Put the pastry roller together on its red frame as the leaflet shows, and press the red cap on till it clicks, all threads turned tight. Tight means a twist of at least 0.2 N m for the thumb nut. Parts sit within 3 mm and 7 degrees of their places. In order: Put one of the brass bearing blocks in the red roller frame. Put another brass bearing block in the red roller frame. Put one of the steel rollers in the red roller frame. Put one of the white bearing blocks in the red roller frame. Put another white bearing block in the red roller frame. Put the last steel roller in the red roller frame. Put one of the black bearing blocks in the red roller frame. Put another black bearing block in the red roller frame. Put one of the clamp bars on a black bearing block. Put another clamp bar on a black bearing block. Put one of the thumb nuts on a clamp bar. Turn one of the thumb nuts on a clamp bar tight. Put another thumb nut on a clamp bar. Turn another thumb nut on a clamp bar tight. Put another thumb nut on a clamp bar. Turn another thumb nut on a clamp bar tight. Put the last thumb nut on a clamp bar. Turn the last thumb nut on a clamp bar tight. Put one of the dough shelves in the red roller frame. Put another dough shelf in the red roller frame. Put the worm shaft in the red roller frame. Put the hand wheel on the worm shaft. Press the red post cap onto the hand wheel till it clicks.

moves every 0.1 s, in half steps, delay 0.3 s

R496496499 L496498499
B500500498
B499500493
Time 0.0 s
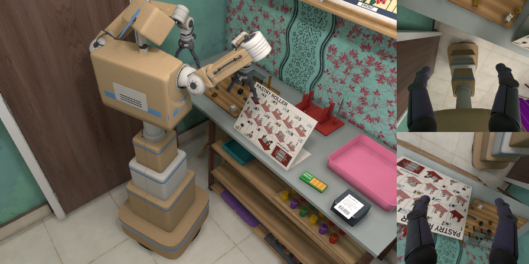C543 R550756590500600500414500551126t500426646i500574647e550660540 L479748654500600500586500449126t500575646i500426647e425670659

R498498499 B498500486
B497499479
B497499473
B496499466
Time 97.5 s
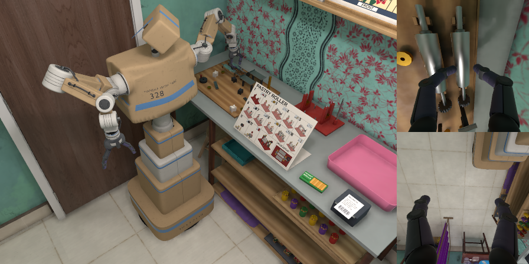C543 R405777502500600500580500560126t500426646i500574647e360681521 L561822762520597515577475558031t500529646i500481644e518715722

Li500481504
Li500479504
L500522500i500478504
Li500477504
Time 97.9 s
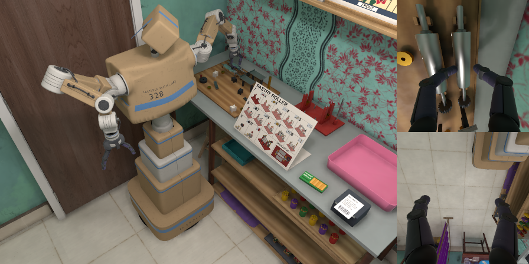C543 R405778502500600500580500560126t500426646i500574647e360681521 L561823762519597514577476559031t500529646i500482644e519716722

Li500475504
Li500475503
Li500474502
Li500474502
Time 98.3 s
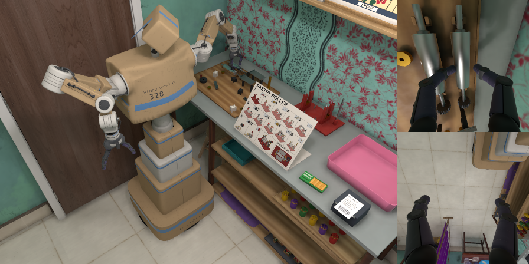C543 R405777502500600500580500560126t500426646i500574647e360681521 L561823762519597514577476559034t500529646i500479646e520717722

Li500473501
L494514496i500472501
L491496491i500472501
L483474487i500471501
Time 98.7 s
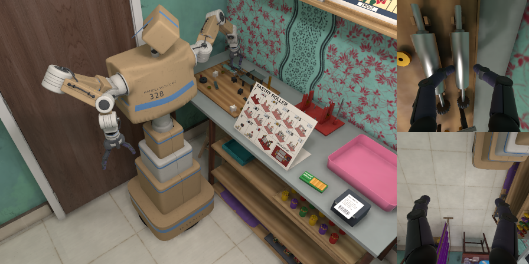C543 R405777502500600500580500560126t500426646i500574647e360681521 L561823763519597514577476559036t500529646i500477647e520717722

L472452480i500473500
L460444471e450444494
L451448462i500485499e447442489
L453462464i500508500e465446485
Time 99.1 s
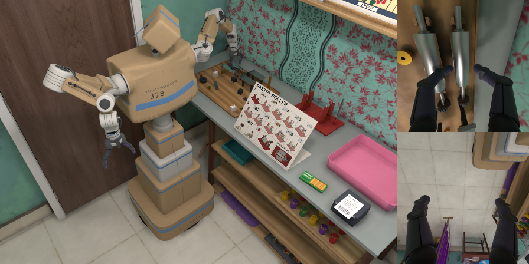C543 R406777503500600500580500560126t500426646i500574647e360681521 L561820762519597515578476558044t500529646i500469648e518713722

L457478468i500519500e483454483
L468496477i500519499e497474488
L483508487i500513499e504494496
L492514495e508506503
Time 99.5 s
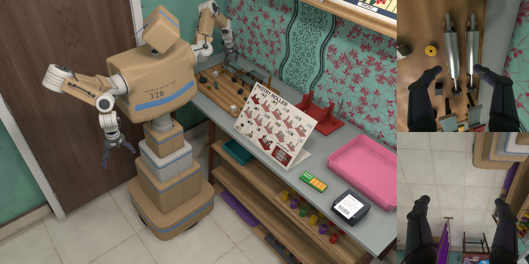C543 R405777502500600500580500560126t500426646i500574647e360681521 L551811755521597516577474558061t500529646i500451647e509700719

L496514498
L498512500
L500508500
hold
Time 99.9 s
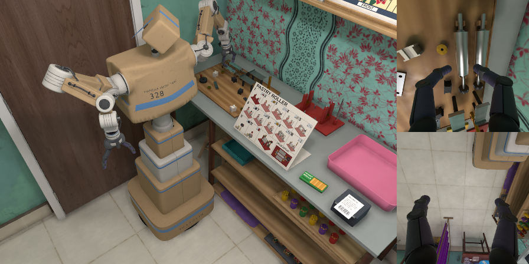C543 R406777502500600500580500560126t500426646i500574647e360681521 L547812752521597516577474558042t500529646i500470647e509698718

L498500500
L498498500
hold
hold
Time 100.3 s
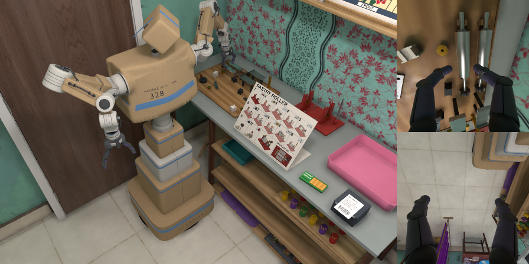C543 R406777503500600500580500560126t500426646i500574647e360681521 L547814752521597515577474558041t500529646i500471647e510699719

L504514504
L507532507500502500500
L509540507
L507538507500500500500
L506530504
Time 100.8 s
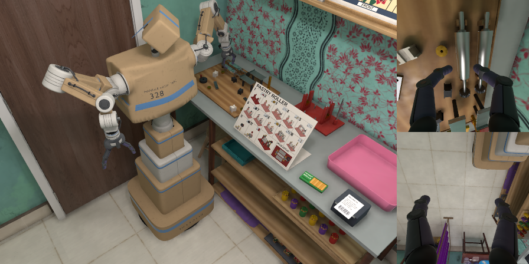C543 R405777502500600500580500560126t500426646i500574647e360681521 L548817752521597515577474558041t500529646i500471647e510701719

L504520504
L502512502
L500506502
hold
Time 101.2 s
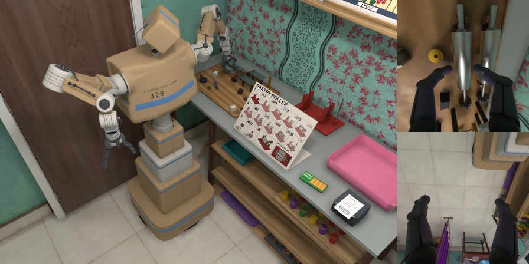C543 R406777503500600500580500560126t500426646i500574647e360681521 L550825754521597515578474558041t500529646i500471647e513709722

hold
L498498498
hold
Lt500493500i500506500
Lt500496499i500505499
Lt500485495i500522493
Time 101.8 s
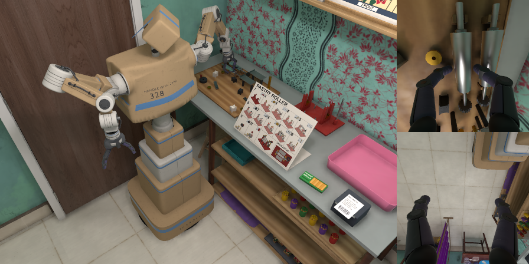C543 R406777503500600500580500560126t500426646i500574647e360681521 L550826754521597515577474558041t500529646i500471647e513710722

Lt500499500i500505500
Lt500495499i500506499
Lt500482494i500525490
Lt500469485i500542476
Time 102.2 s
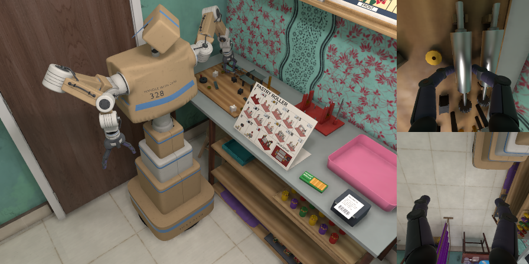C543 R406777503500600500580500560126t500426646i500574647e360681521 L550826754521597515577474558029t500524645i500478646e513710722

Lt500465482i500546471
L498494500t500465481i500546470
L498476500t500466482
L500454500
L502430496500500500500i500547470
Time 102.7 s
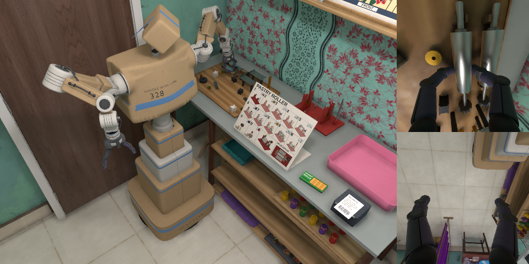C543 R406777503500600500580500560126t500426646i500574647e360681521 L550826754521597515578475558027t500522645i500479646e513710722

L511414491
L532408481496500504500
L555406471494500505500
L571410462493500507500
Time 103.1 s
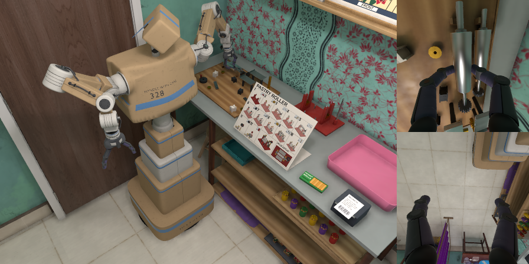C543 R406777503500600500580500560126t500426646i500574647e360681521 L551814753520597515578475558027t500522645i500479646e512700718

L578412458493500509500
L572422460493502509500
L561434465494502505500
L544452476496500504500
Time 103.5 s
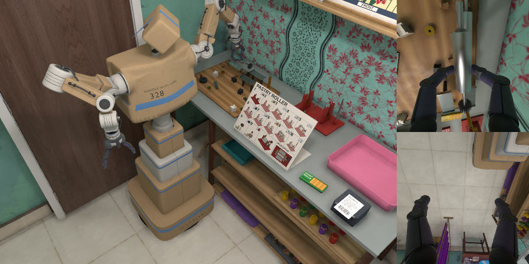C543 R406777503500600500580500560126t500426646i500574647e360681521 L565795746515598511579482559026t500522645i500479646e521688709

L527466486
L511482493498500502500
hold
hold
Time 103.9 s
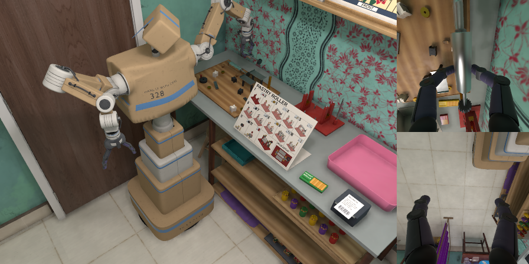C543 R406777502500600500580500560126t500426646i500574647e360681521 L575785740511599508580487559026t500522645i500479646e527685704

hold
L498494500
hold
B503500500
B508500500
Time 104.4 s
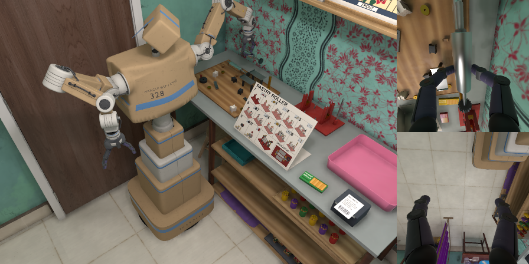C543 R406777503500600500580500560126t500426646i500574647e360681521 L576785739510599507580488559026t500522645i500479646e528685703

B513500500
B519500500
B524500500
B529500500
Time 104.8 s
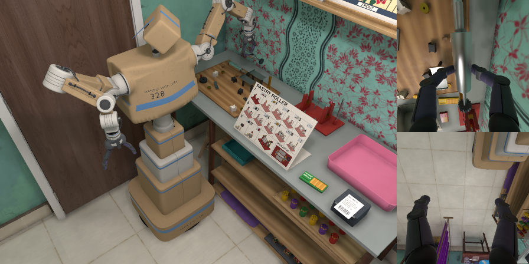C543 R407777500500600500580500560126t500426646i500574647e362681518 L578785737510599507580488559026t500522645i500479646e530685701

B534500500
B539500500
B543500499
B546500499
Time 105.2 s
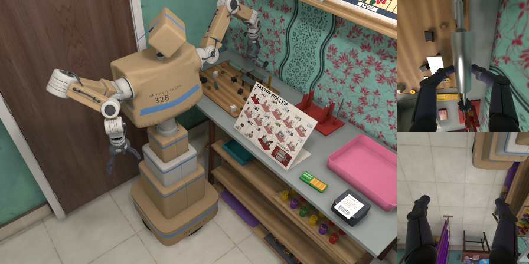C543 R414777492500600500580500560126t500426646i500574647e367681512 L584785729510599507580488559026t500522645i500479646e535685694

B550500500
B552500500
B553500500
B555499500
